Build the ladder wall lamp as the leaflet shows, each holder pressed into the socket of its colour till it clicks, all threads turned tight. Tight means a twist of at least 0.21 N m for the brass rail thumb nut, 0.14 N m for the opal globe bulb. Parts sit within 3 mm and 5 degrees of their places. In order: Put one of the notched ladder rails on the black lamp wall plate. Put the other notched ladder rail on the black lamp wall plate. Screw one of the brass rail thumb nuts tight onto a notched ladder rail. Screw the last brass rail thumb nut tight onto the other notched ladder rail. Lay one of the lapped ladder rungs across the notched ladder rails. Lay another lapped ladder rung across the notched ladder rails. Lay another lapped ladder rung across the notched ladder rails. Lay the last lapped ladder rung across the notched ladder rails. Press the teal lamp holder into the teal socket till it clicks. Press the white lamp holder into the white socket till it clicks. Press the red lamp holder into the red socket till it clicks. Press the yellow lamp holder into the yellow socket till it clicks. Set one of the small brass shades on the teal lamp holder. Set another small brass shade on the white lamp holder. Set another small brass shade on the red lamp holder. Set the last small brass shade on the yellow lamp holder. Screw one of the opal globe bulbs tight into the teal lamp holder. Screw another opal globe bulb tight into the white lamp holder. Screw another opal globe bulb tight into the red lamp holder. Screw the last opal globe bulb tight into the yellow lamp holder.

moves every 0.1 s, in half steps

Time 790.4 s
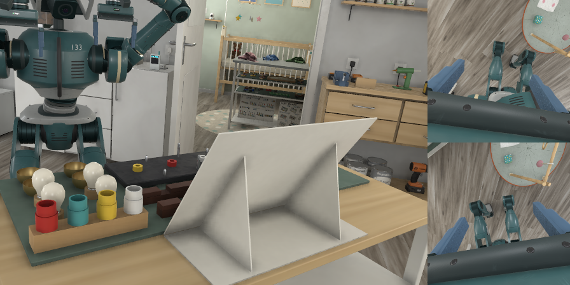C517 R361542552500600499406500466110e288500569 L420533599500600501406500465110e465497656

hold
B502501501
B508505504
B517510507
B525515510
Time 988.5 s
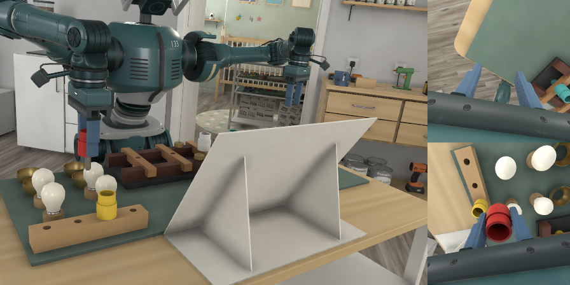C517 R447569439500600499442501582037e386510485 L572565583500600500443500418056e565529655

R545506599
R545508599
R547508600e509482504
R545506599e517478504
R544506600e524480505
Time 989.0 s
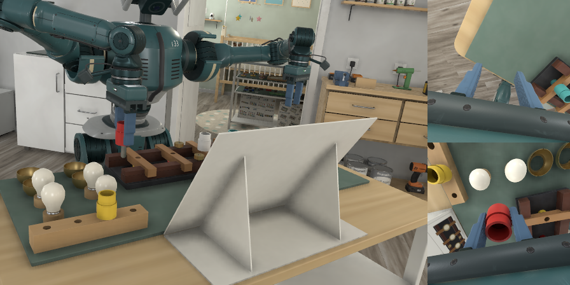C517 R459571466500600499442501582037e386506486 L572565583500600500443500418056e565529655

R545508599e530484502
R543508597e538482502
R545506599e545480503
R545506599e553480506
R544510597e559480507
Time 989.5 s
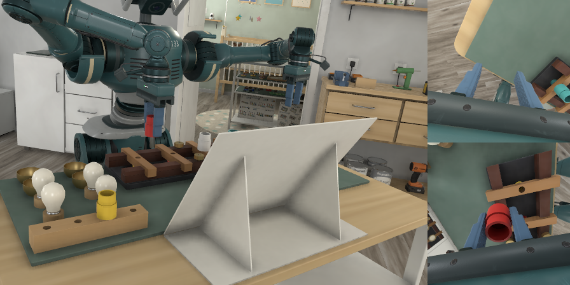C517 R471573493500600499442501582037e398501488 L572565583500600500443500418056e565529655

R543512595e563482511
R541520593e570486513
R537526583
R525534555
R511538523
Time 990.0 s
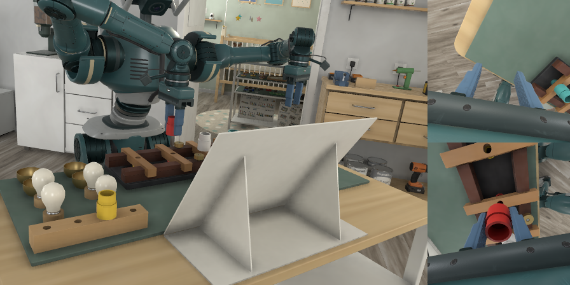C517 R481579516500600499442501582037e415498490 L572565583500600500443500418056e565529655

R502526504
hold
hold
hold
R500502497
R501506498
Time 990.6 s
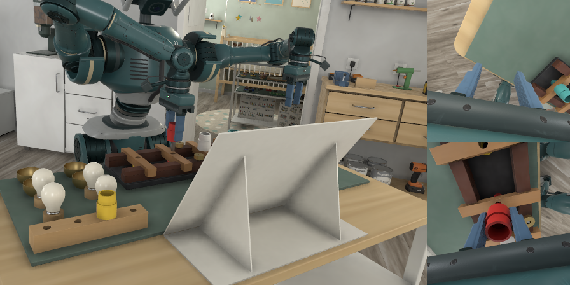C517 R481583516501600500442501582037e416499490 L572565583500600500443500418056e565529655

R501510498500498500500
R500512500
R500516500
R500520500
R500522500
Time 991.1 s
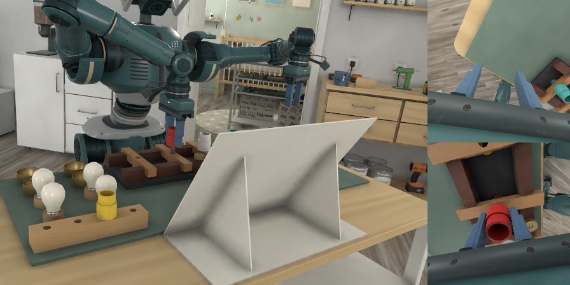C517 R481587516501600500442501581037e417501489 L572565583500600500443500418056e565529655

R499522502
R500526500
R501528498
R501530498
R500532497
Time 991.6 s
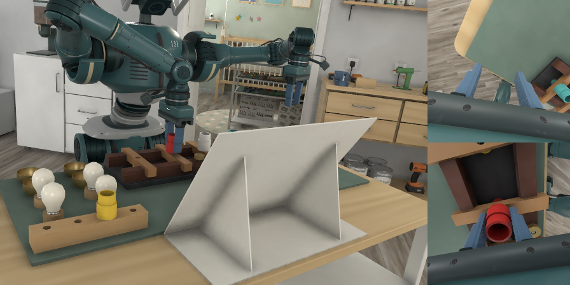C517 R481592516501600500441501581037e419504488 L572565583500600500443500418056e565529655

R498524499
hold
R501506498
R500498500e500492503
R500496500
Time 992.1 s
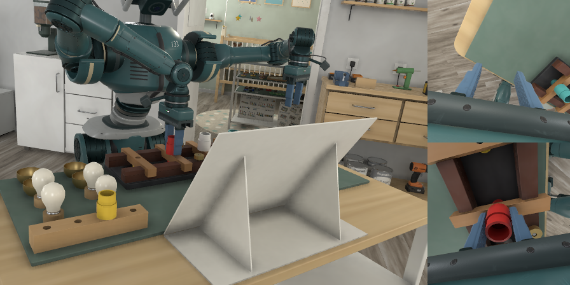C517 R481592516501600500441500581037e419504488 L572565583500600500443500418056e565529655

hold
hold
R501496498500500500513
hold
hold
hold
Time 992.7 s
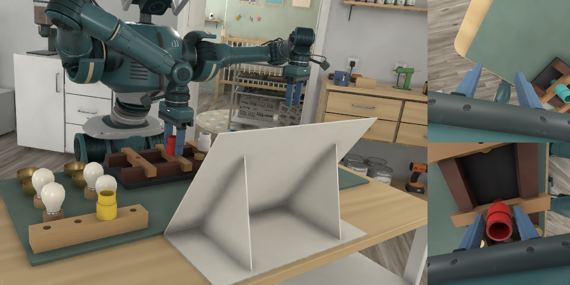C517 R481592516501600500441501581050e419503488 L572565583500600500443500418056e565529655

R498488499
R497464500
R498440499
R499424494
R494426474
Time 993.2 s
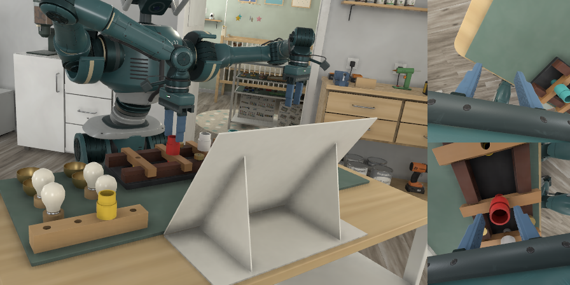C517 R481580515501600500442501581050e415499490 L572565583500600500443500418056e565529655

R484446440
R475468411e446502493
R472486401
R472496401499500502504
R473502400
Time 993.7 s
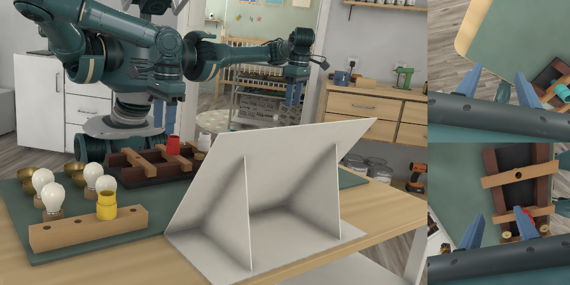C517 R475572493501600500442500581051e401500488 L572565583500600500443500418056e565529655

R473506397
R473506400
R473506400
R472506399e489516495
R472506399e496516495
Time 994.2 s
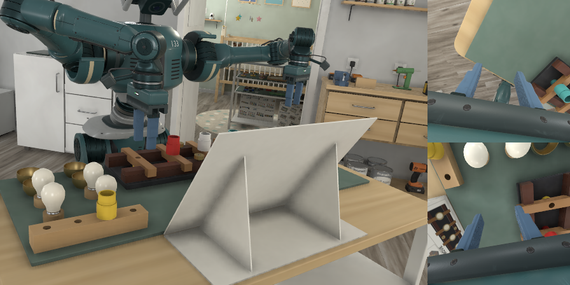C517 R467573465500600500442500581054e395507485 L572565583500600500443500418056e565529655

R473506397e505518493
R473508400
R475510401
R476514402
R477522408
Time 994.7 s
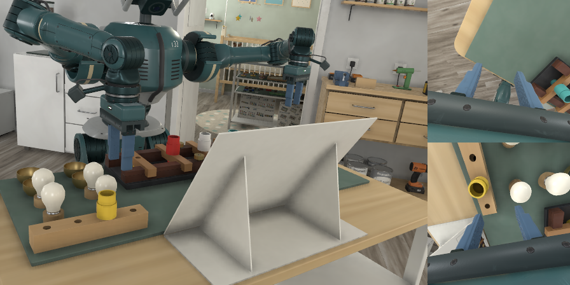C517 R460576438500600500442500581054e400513482 L572565583500600500443500418056e565529655

R482532428
R492538463
R499532487
hold
R502504501
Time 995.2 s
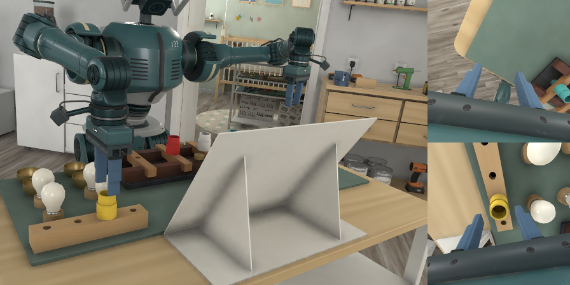C517 R457583428500600499442500581054e404520481 L572565583500600500443500418056e565529655

hold
R500500500
R500508500
R500524500
R500542500
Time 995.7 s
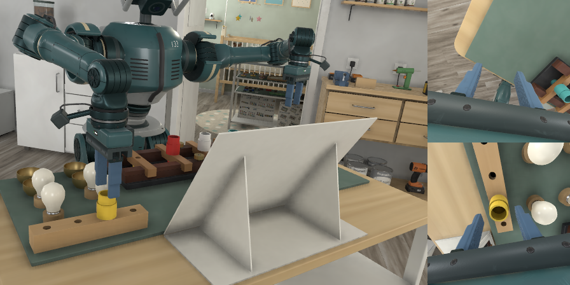C517 R457585428500600499442501581054e404521481 L572565583500600500443500418056e565529655

R500552500
R500548500
R500538500
R500524500
R502512501
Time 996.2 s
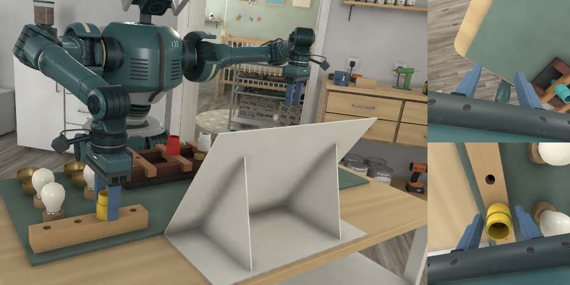C517 R457597428500600499442500581054e405526480 L572565583500600500443500418056e565529655

hold
R500500500
R500500500501500498460
R500500500501500498460
R500500500500500500460
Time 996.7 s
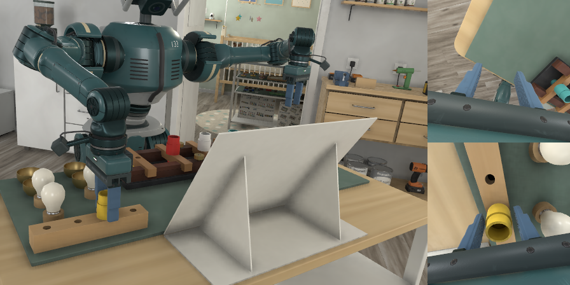C517 R457597428500600500442500581045e405526480 L572565583500600500443500418056e565529655

R500500500500500500460
R500500500500500500463
hold
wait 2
R500476500
R499448502e497468505
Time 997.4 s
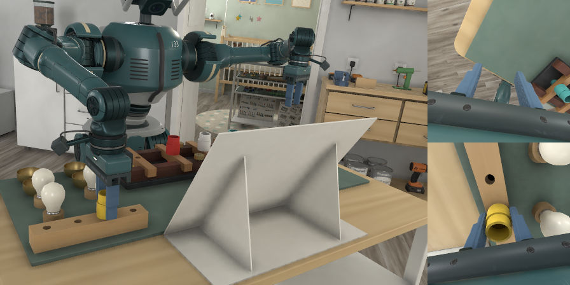C517 R457595428500600500442500581037e404525480 L572565583500600500443500418056e565529655

R501420508
R500410520
R501414543
R501424564
R501444584
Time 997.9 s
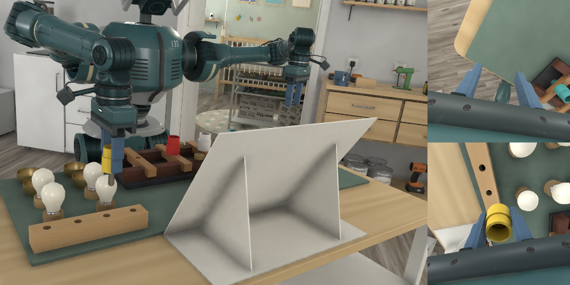C517 R458574437500600499442501581037e398513483 L572565583500600500443500418056e565529655

R502462597
R504480601e460472515
R504490604
R502494607
R503496606
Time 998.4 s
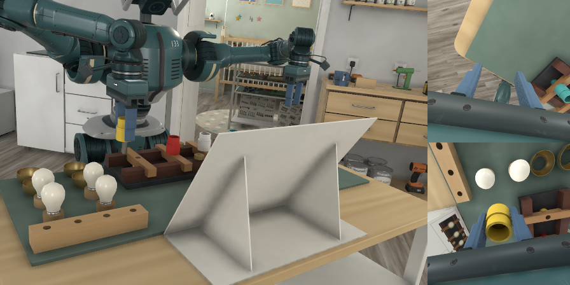C517 R458567464500600499442501581037e386506487 L572565583500600500443500418056e565529655

R504498604
R504502604e493482510
R504510604e499482509
R504522601e507488505
R503544586e516498499
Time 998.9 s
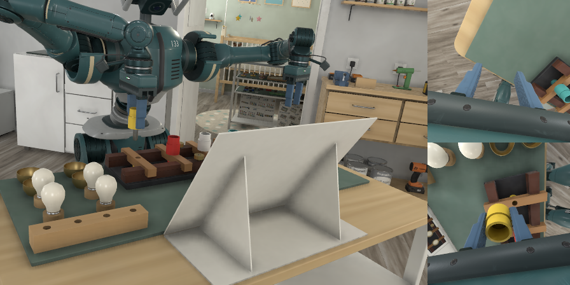C517 R459569492501600499442501581037e385502489 L572565583500600500443500418056e565529655

R502562566e523506492
R502562536
R501548513
R499526502
hold
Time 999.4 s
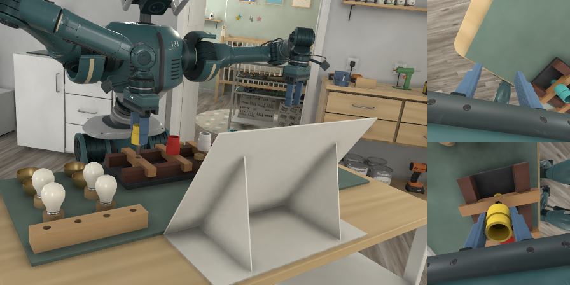C517 R460583501501600500442500581037e389505487 L572565583500600500443500418056e565529655

R500500500
hold
hold
R501502498
R501506498
R501510498
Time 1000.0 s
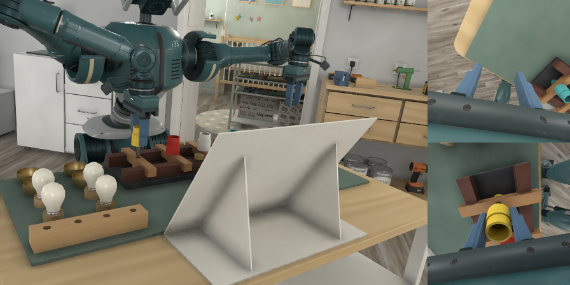C517 R460584501501600500442501581037e389505487 L572565583500600500443500418056e565529655

R500514500
R500518500
R500520500
R500520500
R501522498
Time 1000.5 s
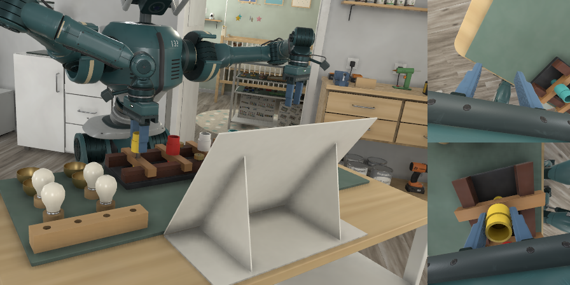C517 R460588501501600500442500581037e390507486 L572565583500600500443500418056e565529655

R501526498
R501526498
R501532498
R501534498
hold
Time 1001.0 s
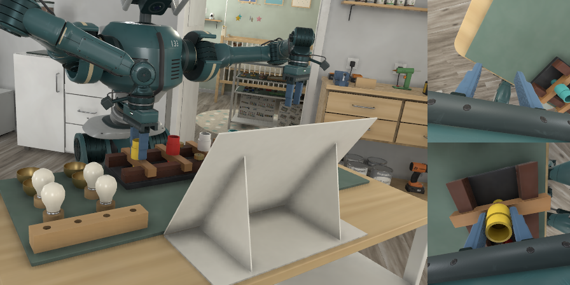C517 R460592501500600500442500581037e392509484 L572565583500600500443500418056e565529655

hold
R501506498
R501498498e502492504
R501496498
hold
hold
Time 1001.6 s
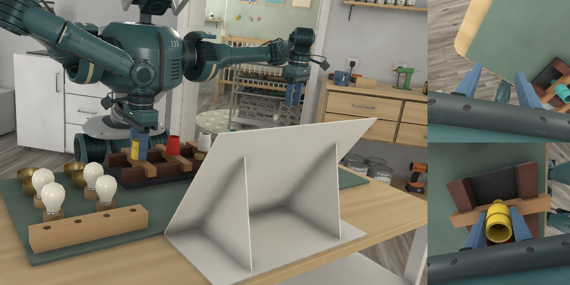C517 R460592501501600500442500581037e392508485 L572565583500600500443500418056e565529655

hold
R501496498498500499513
hold
hold
hold
R499498502
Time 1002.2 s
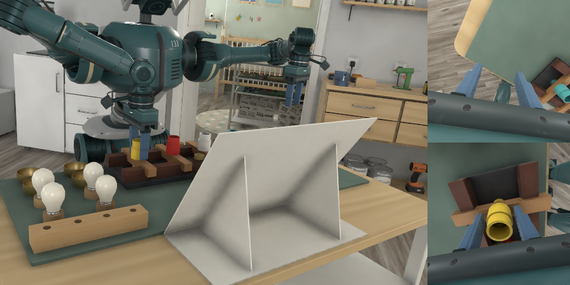C517 R460592501501600500442501581050e392508485 L572565583500600500443500418056e565529655

R499480502
R500456500
R498436499500498500500
R492432494502494501500
R466456476502474501500
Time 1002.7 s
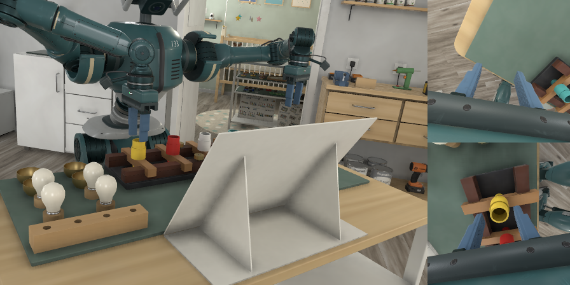C517 R458578500501600500438501578050e387504487 L572565583500600500443500418056e565529655

R439488454500452500500e423524511
R425514444500442500500e415538513
R426526445499442502522e422548513
R428536446499442502500e426564514
R431544448499446502500e434564517
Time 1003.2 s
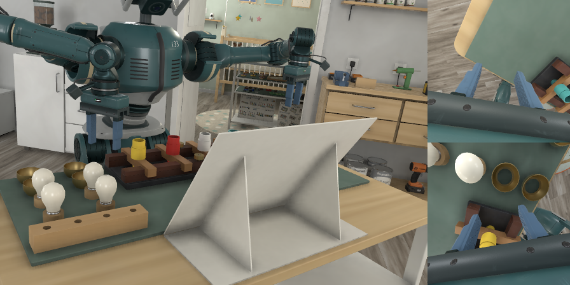C517 R439584485501600500407501536068e366516491 L572565583500600500443500418056e565529655

R440554457499454502500e450556516
R456560469499466502500e467548511
R477556481500482500500
R493544493500494500500
R500524500
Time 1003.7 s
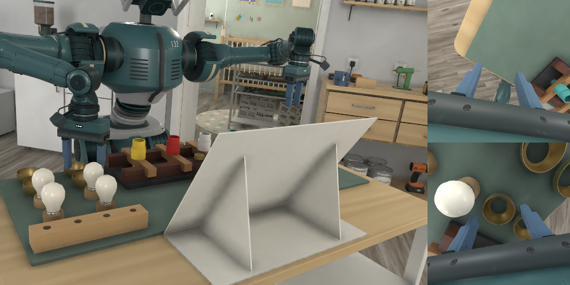C517 R431597479500600500401500516072e358527493 L572565583500600500443500418056e565529655

hold
hold
hold
R500514500
R500530500
R500534500
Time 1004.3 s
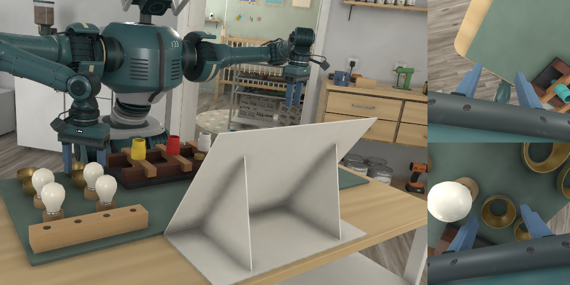C517 R431601480500600500401500516072e358528493 L572565583500600500443500418056e565529655

R500526500
R500516500
hold
hold
R500498500500500500460
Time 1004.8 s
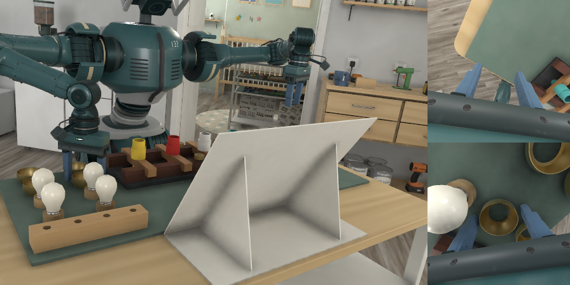C517 R431605480500600500401500516072e359529492 L572565583500600500443500418056e565529655

R500498500500500500460
R500500500500500500460
R500500500500500500460
R500500500500500500490
R500500500500500500490
R500500500500500500490
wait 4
R502470501
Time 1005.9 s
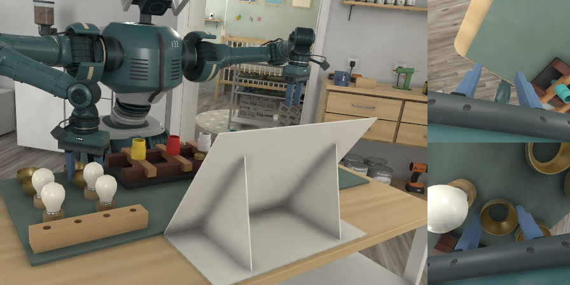C517 R431604480500600500401500516056e359529492 L572565583500600500443500418056e565529655

R505436503
R515412510
R524406517
R539412528
R554424538
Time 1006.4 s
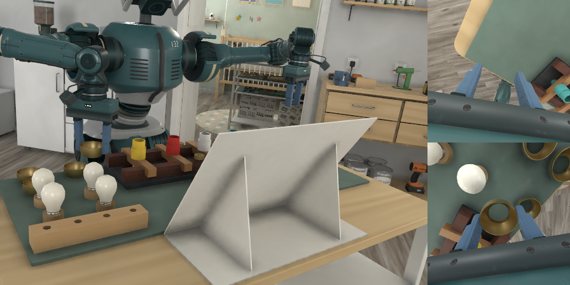C517 R436583483500600499401500516056e361523492 L572565583500600500443500418056e565529655

R568442549
R577462555e578450477
R583478559e587452478
R585488560e596460483
R586494559e598468486
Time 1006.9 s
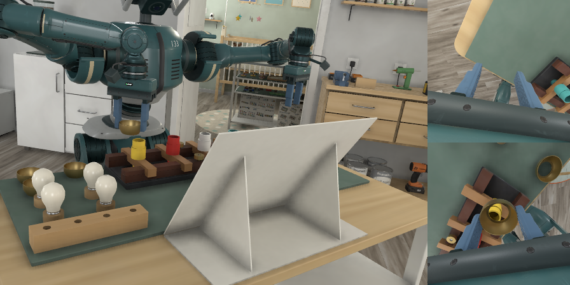C517 R457573498500600499401500516056e383510486 L572565583500600500443500418056e565529655

R586496559e601472493
R586496562e605476501
R585496560e602480509
R585496560
R586496562
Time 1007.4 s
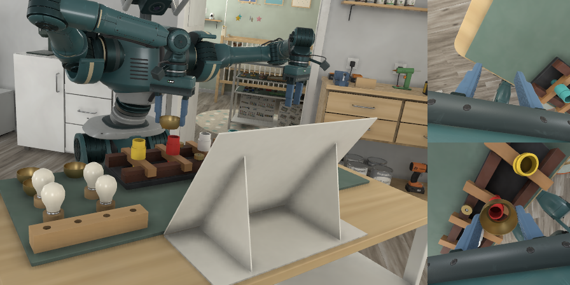C517 R480572515500600500401500516056e412504487 L572565583500600500443500418056e565529655

R586496559
R586496559
R585496560e590492542
R585496560
R583496559
